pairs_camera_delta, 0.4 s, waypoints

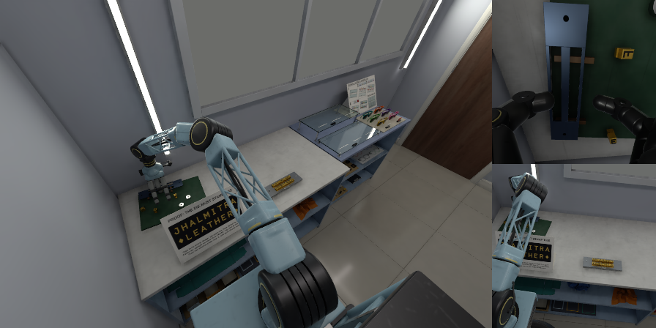R -495 128 1131, 1 73 68, 43 61 -66, 51, tips 0 -38 160, 30 125 157, 0 36 163, -30 125 157. Base. Camera 1731, 0 -72 -69

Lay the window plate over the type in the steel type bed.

position x=-6 y=-6 z=+10 rotation rx=+1.0 ry=-0.7 rz=+0.0 grip=+1 thumb thumb_x=+0 thumb_y=+0 thumb_z=+0 index index_x=+0 index_y=+0 index_z=+0 middle middle_x=+0 middle_y=+0 middle_z=+0 ring ring_x=+0 ring_y=+0 ring_z=+0 | base forward=+0 left=+0 turn_left=+0.0
